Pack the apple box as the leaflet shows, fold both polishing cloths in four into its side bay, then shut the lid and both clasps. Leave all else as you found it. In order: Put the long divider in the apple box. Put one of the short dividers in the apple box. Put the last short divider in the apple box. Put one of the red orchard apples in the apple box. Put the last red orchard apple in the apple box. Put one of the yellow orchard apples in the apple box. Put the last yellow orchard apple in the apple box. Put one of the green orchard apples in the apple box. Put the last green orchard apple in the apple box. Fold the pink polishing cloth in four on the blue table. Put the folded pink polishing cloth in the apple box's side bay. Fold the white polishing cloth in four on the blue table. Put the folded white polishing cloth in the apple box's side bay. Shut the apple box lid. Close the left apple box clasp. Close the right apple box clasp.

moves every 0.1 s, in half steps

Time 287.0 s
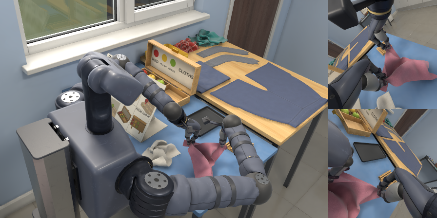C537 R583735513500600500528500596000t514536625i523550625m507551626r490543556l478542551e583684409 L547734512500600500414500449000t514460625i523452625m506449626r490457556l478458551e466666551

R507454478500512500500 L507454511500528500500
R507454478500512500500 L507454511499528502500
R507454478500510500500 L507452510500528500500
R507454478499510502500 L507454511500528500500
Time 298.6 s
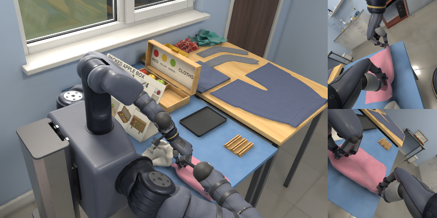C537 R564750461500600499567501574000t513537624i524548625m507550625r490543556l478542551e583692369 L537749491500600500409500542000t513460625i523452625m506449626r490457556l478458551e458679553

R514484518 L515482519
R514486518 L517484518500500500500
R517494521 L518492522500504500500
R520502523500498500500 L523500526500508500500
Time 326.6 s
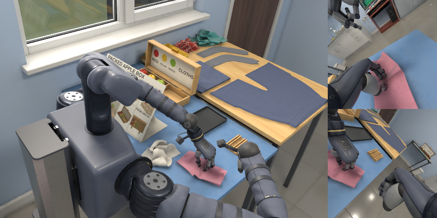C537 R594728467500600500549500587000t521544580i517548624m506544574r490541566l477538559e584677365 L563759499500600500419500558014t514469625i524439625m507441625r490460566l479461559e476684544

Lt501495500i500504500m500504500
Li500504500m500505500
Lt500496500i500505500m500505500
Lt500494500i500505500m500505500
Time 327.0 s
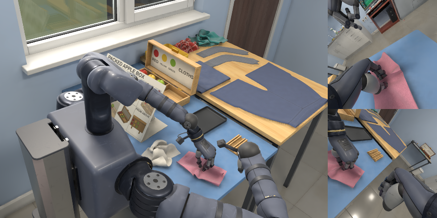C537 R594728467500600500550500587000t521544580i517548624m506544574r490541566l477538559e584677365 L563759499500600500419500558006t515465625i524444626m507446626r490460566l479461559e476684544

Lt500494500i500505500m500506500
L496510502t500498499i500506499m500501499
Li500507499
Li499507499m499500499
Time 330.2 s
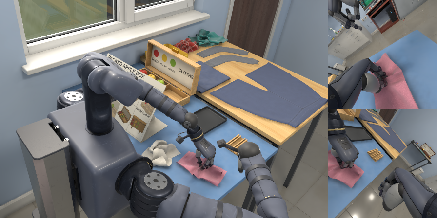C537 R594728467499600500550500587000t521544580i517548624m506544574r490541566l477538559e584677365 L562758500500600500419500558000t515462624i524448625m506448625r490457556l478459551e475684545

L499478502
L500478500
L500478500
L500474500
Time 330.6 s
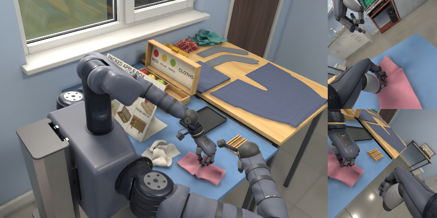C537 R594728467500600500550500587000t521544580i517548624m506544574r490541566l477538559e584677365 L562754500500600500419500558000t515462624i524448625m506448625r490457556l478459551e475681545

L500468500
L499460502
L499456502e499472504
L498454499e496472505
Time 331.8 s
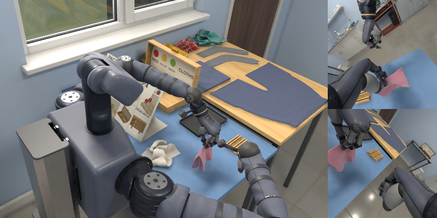C537 R594728467499600500549500587000t521544580i517548624m506544574r490541566l477538559e584677365 L562725500500600500418500558000t515462624i524448625m506448625r490457556l478459551e472666548

L500456500e497480500
L500472500e500490500
Le500500500
hold
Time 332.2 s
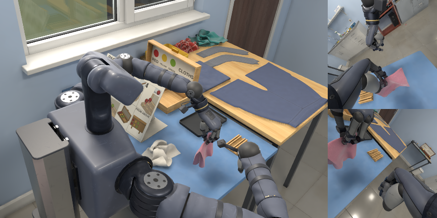C537 R594728467500600500550500587000t521544580i517548624m506544574r490541566l477538559e584676365 L562720500500600500419500558000t515462624i524448625m506448625r490457556l478459551e472664548

hold
hold
hold
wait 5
R494468495500502500500 L496468502
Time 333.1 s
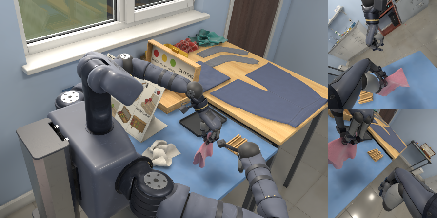C537 R594728467499600500550501587000t521544580i517548624m506544574r490541566l477538559e584677365 L562720500500600500419500558000t515462624i524448625m506448625r490457556l478459551e472664548

R489436491500506500500 L491438505e488468503
R487422487500508500500 L487422507e485462503
R487424487500508500500 L487424507e486466502
R487426490498506499500 L488426509e487466500
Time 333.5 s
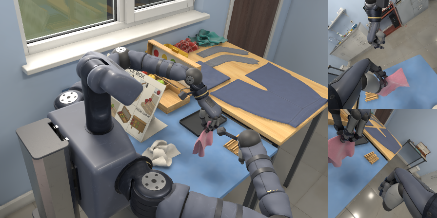C537 R591713465500600500554500584000t521544580i517548624m506544574r490541566l477538559e584671363 L560705501500600500418500558000t515462624i524448625m506448625r490457556l478459551e469657549

R489426491498506499500 L491428508e484468501
R489426491500508500500 L489428507e488470499
R489426489500508500500 L488426506e490470497
R487426487500506500500 L488426509e490470497
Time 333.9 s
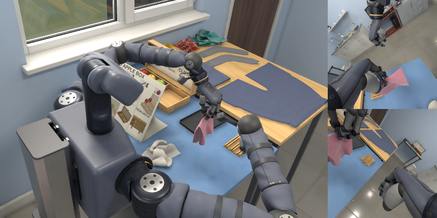C537 R589695462500600500559500581000t521544580i517548624m506544574r490541566l477538559e584665364 L557688503500600500419500558000t515462624i524448625m506448625r490457556l478459551e466650548

R489426489500506500500 L488426509498502499500e491470495
R489426491500508500500 L489426507e492468494
R489430491499508502500 L489432507
R494456495 L494458505
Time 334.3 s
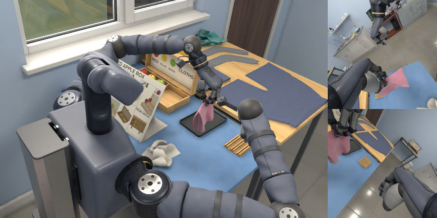C537 R586680460500600500563500578000t521544580i517548624m506544574r490541566l477538559e584659365 L555673505501600499419501559000t515462624i524448625m506448625r490457556l478459551e465644547

R497486498 L499486502
hold
hold
hold
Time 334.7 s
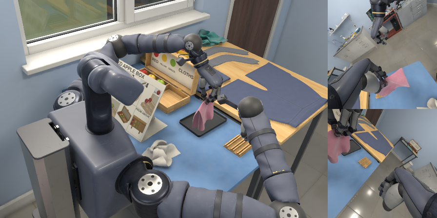C537 R586680460500600500563500578000t521544580i517548624m506544574r490541566l477538559e584658365 L555672505500600499419501559000t515462624i524448625m506448625r490457556l478459551e465643547

R500500500
L497500500
hold
L499502502
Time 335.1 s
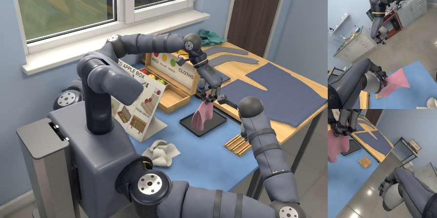C537 R586680460500600500563500578000t521544580i517548624m506544574r490541566l477538559e584658365 L555672505500600499419501559000t515462624i524448625m506448625r490457556l478459551e464643547

hold
hold
hold
hold
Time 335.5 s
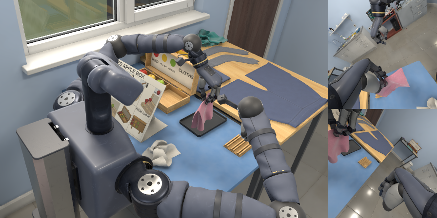C537 R586680460500600500563500578000t521544580i517548624m506544574r490541566l477538559e584658365 L555672505500600499419501559000t515462624i524448625m506448625r490457556l478459551e464643547

R500496500 L500496500
R500484500e498482499 L500484500e501482498
R498466499e498466499 L498466499e501466498
R498454499e500458500 L498452499e501456498
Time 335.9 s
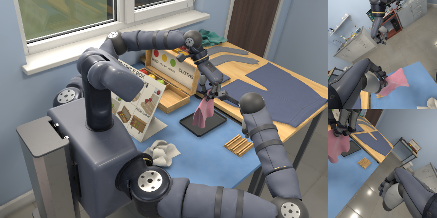C537 R586675460500600500563500578000t521544580i517548624m506544574r490541566l477538559e584654365 L555667505500600499419501559000t515462624i524448625m506448625r490457556l478459551e464640547

R498448499e500456503 L498448499e502454497
R500454500e500458503 L500456500e501458498
R502462501e500462500 L500464500e502462501
R502470501e500462497 L500470500e500464503
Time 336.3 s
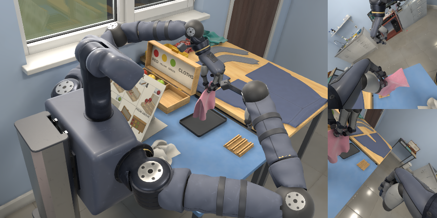C537 R586665460500600500563500578000t521544580i517548624m506544574r490541566l477538559e584645366 L555658505500600500419501559000t515462624i524448625m506448625r490457556l478459551e465630547

R500482500e500474497 L500482500e499474502
hold
hold
hold
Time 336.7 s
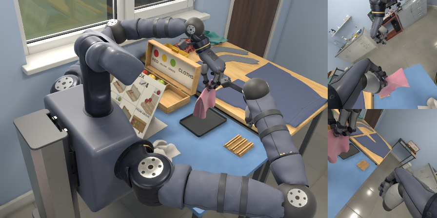C537 R586664460500600500563500578000t521544580i517548624m506544574r490541566l477538559e584642365 L555657505500600500419501559000t515462624i524448625m506448625r490457556l478459551e464627547

hold
hold
hold
B500500502
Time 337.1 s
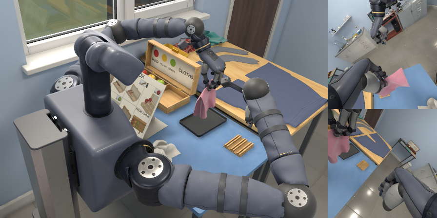C537 R586664460500600500563500578000t521544580i517548624m506544574r490541566l477538559e584642365 L555657505500600499419501559000t515462624i524448625m506448625r490457556l478459551e464627547

B500500508
B501500517
B502500527
R497500503 L496498505 B502500537
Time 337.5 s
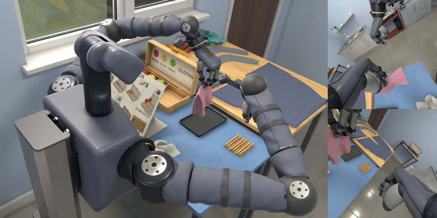C537 R584664468500600500558500581000t521544580i517548624m506544574r490541566l477538559e587642372 L550657511500600500416500554000t515462624i524448625m506448625r490457556l478459551e459627548

L496500505500498500500 B502500546
R497500503 B503500553
B503500560
R499500501 B503500566
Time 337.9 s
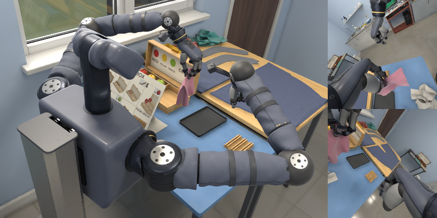C537 R575664490500600500544500590000t521544580i517548624m506544574r490541566l477538559e594642393 L534657526500600500408500538000t515462624i524448625m506448625r490457556l478459551e439627547

L498498501 B503500572
B504500576
B504500579
R498498501 B504500581
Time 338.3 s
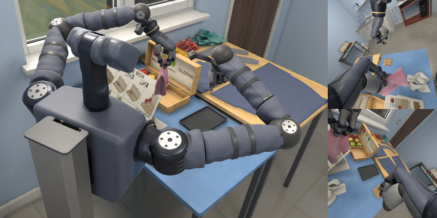C537 R557664516500600500522500597000t521544580i517548624m506544574r490541566l477538559e597642426 L509657543500600500401500516000t514462624i524448625m506448625r490457556l478459551e412627541

B504500582
B505500581
B505500580
B504500577
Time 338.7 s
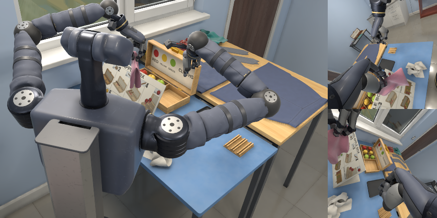C537 R532664539500600500498500600000t521544580i517548624m506544574r490541566l477538559e593642461 L479657553501600500400501492000t514462624i524448625m506448625r490457556l478459551e386627529

B503500574
B503500568
R499498496502500500500 B504500562
R502500498 B503500555
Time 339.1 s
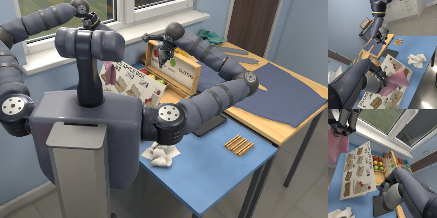C537 R508664552500600500478500598000t521544580i517548624m506544574r490541566l477538559e582642489 L453657556501600500404501472000t514462624i524449625m506448625r490457556l478459551e366627513

B503500548
L502500500 B502500539
B502500530
B501500521
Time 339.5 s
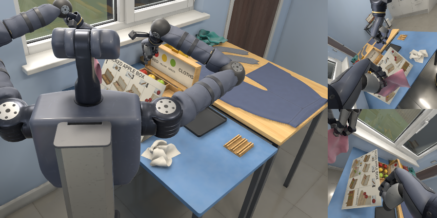C537 R494664558500600500468500595000t521544580i517548624m506544574r490541566l477538559e574642505 L439657555501600500408501462000t514462624i524449625m506448625r490457556l478459551e356627502

R504500498 L504500498 B501500511
B504500503
L504500500 B513500499
B527500499
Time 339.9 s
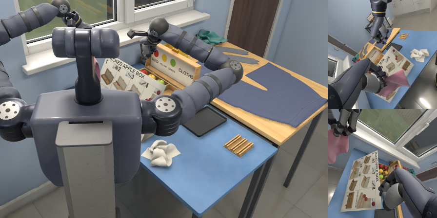C537 R493663561500600501467499594000t521544580i517548624m506544574r490541566l477538559e572642509 L438656557500600501408501461000t514462624i524449625m506448625r490457556l478459551e354627502

B540500500
B551500501
L497504510 B558500501
B560500501
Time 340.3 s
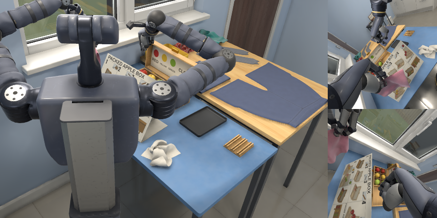C537 R490664581500600500467500594000t521544580i517548624m506544574r490541566l477538559e570642529 L435657578500600500408500461000t514462624i524449625m506448625r490457556l478459551e352627523

B558500500
B553500500
B545500500
B533500500
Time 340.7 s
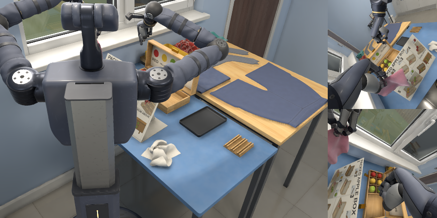C537 R487664606500600500467500594000t521544580i517548624m506544574r490541566l477538559e567642552 L432657603501600500408500461000t514462624i524449625m506448625r490457556l478459551e349627545

R501496494 B519500500
B506500499
B500500493
B499500484
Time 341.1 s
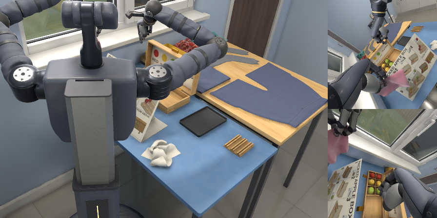C537 R487664608500600501468500595000t521544580i517548624m506544574r490541566l477538559e566642557 L433656605501600500408501462000t514462624i524449625m506448625r490457556l478459551e349627551

B501500475
R503504506 B501500468
L504502506 B502500462
L504500498500502500500 B502500455
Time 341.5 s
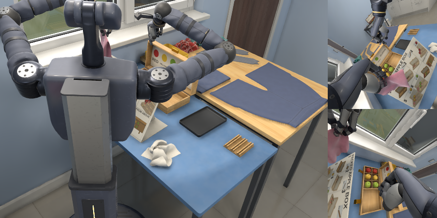C537 R501664605500600500477500597000t521544580i517548624m506544574r490541566l477538559e573642546 L446657608501600500404501472000t514462624i524449625m506448625r490457556l478459551e356627560

R502498494 B502500448
B502500442
B502500436
B502500431
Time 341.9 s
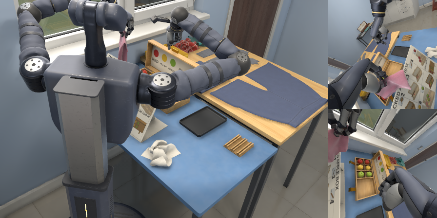C537 R523664595500600500495500600000t521544580i517548624m506544574r490541566l477538559e583642526 L470657607501600500401501490000t514462624i524449625m506448625r490457556l478459551e371627576

B503500427
R502498498500502500500 L502498498 B503500424
B503500420
B503500418
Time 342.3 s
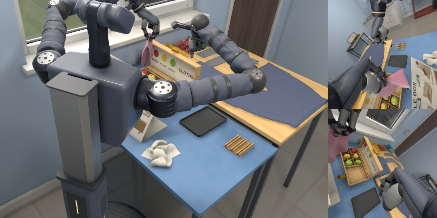C537 R549664576500600500520500598000t521544580i517548624m506544574r490541566l477538559e591642496 L500657601501600500401501513000t514462624i524449625m506448625r490457556l478459551e396627593

B504500417
B504500416
B503500416
B503500417
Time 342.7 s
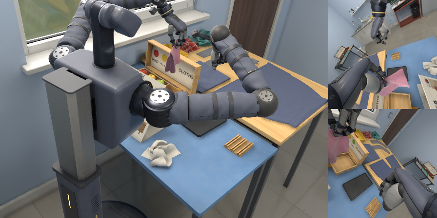C537 R571664551500600500543500590000t521544580i517548624m506544574r490541566l477538559e591642462 L529657587500600500407500538000t515462624i524448625m506448625r490457556l478459551e427627605

B503500419
B503500421
B503500424
B503500428
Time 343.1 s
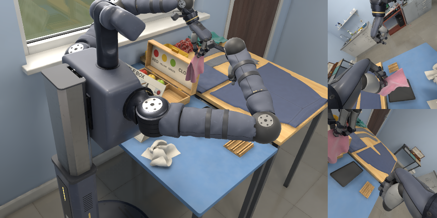C537 R583664526500600500561500579000t521544580i517548624m506544574r490541566l477538559e584642431 L550657570500600500417500556000t515462624i524448625m506448625r490457556l478459551e458627609

B503500433
B503500439
B502500445
B502500451
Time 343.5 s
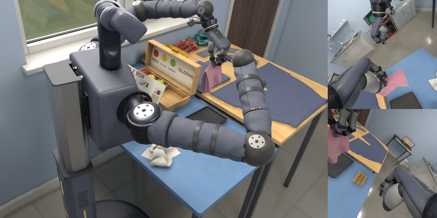C537 R590664501500600500575500567000t521544580i517548624m506544574r490541566l477538559e573642408 L566657551500600500429500570000t515462624i524448625m506448625r490457556l478459551e483627606

B502500458
R498500504 L498500504 B501500465
R498500504 L498500504 B501500472
B501500480
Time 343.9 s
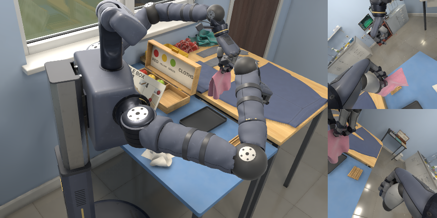C537 R592664486500600500582500557000t521544580i517548624m506544574r490541566l477538559e565642396 L574657538500600500438500578000t515462624i524448625m506448625r490457556l478459551e497627603

B501500489
R499500502500498500500 L499500504
hold
hold
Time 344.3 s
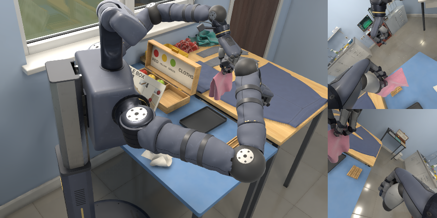C537 R592664485500600500582500557000t521544580i517548624m506544574r490541566l477538559e563642394 L574657537500600499439501579000t515462624i524448625m506448625r490457556l478459551e499627602

hold
R500500500
hold
hold
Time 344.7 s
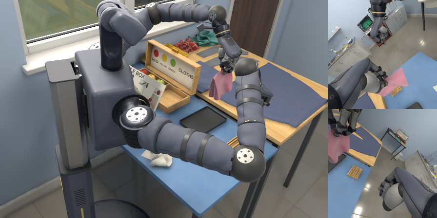C537 R592664485500600500582500557000t521544580i517548624m506544574r490541566l477538559e563642394 L574657537500600499439501579000t515462624i524448625m506448625r490457556l478459551e499627603

hold
hold
E505500
E526500
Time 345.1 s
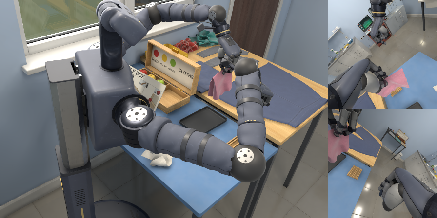C537 R592664485500600500582500557000t521544580i517548624m506544574r490541566l477538559e563642394 L574657537500600499439501579000t515462624i524448625m506448625r490457556l478459551e499627603

E558500
E590500
E609500
E608500
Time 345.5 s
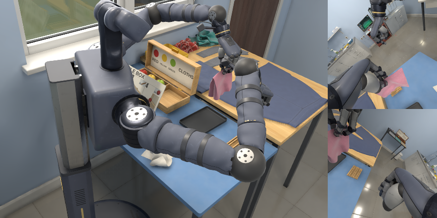C537 R592664485500600500582500557000t521544580i517548624m506544574r490541566l477538559e563642394 L574657537500600499439501579000t515462624i524448625m506448625r490457556l478459551e499627603

E588500
E554500
hold
hold
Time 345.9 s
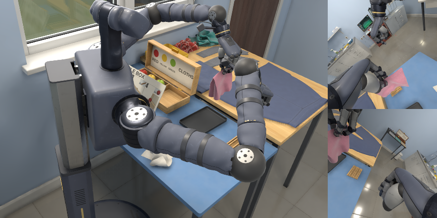C537 R592664485500600500582500557000t521544580i517548624m506544574r490541566l477538559e563642394 L574657537500600499439501579000t515462624i524448625m506448625r490457556l478459551e499627603

hold
hold
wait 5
L491514527
L482528557500498500500
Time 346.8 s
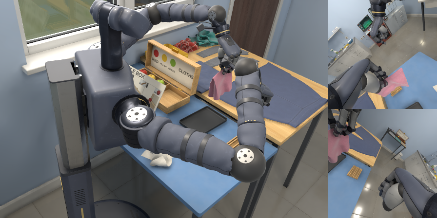C537 R592664485500600500582500557000t521544580i517548624m506544574r490541566l477538559e563642394 L574658538500600500439500579000t515462624i524448625m506448625r490457556l478459551e498628604

L479536571
L479534571500498500500
L479534568e456518531
L480534565501498502500e456518528
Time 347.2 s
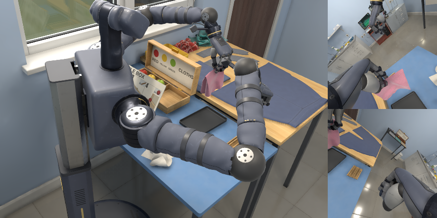C537 R592664485500600500582500557000t521544580i517548624m506544574r490541566l477538559e563642394 L569666554500600499437501578000t515462624i524448625m506448625r490457556l478459551e489634612

L480534565
L479534568500498500500
L479534568500496500500
L479534568
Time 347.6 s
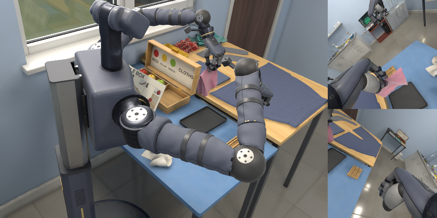C537 R592664485500600500582500557000t521544580i517548624m506544574r490541566l477538559e563642394 L565673568500600499436501577000t515462624i524448625m506448625r490457556l478459551e480640617

L480536565503498501500e459516517
L481538560
L480546551500498500500
L479558542
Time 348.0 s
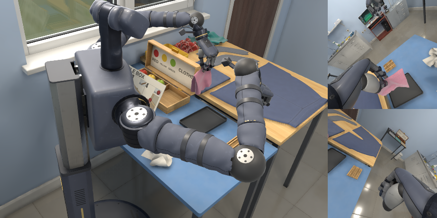C537 R592664485500600500582500557000t521544580i517548624m506544574r490541566l477538559e563642394 L561682581500600500435500576000t515462624i524448625m506448625r490457556l478459551e472645621

L479564535500498500500
L481568529
L481570526
L480570525500498500500e474518504
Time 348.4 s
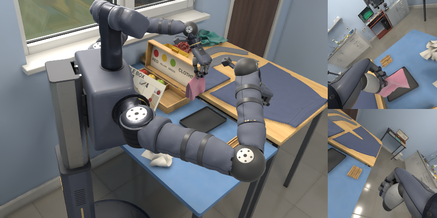C537 R592664485500600500582500557000t521544580i517548624m506544574r490541566l477538559e563642394 L557694587500600500434500575000t515462624i524448625m506448625r490457556l478459551e465651622

L480570525
L479570527500498500500
L479570527
L479568527502498499500
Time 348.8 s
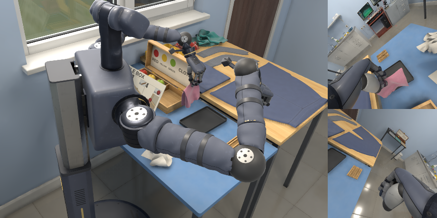C537 R592664485500600500582500557000t521544580i517548624m506544574r490541566l477538559e563642394 L552712594500600500433500574000t515462624i524448625m506448625r490457556l478459551e460656623

L479568527
L478564528500498500500
L476554529
L472542530
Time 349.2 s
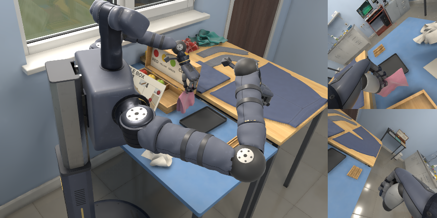C537 R592664485500600500582500557000t521544580i517548624m506544574r490541566l477538559e563642394 L547725600500600500432500573000t515462624i524448625m506448625r490457556l478459551e456660623

L468532535
L466526536e472498501
L466524536
L466522536
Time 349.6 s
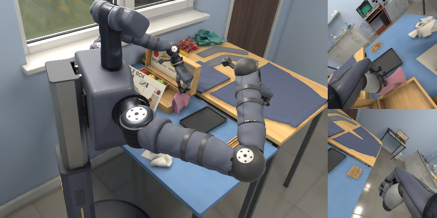C537 R592664485500600500582500557000t521544580i517548624m506544574r490541566l477538559e563642394 L540732607500600500432500573000t515462624i524448625m506448625r490457556l478459551e451661624

L465524534
L468522532
L472520530
L475518528
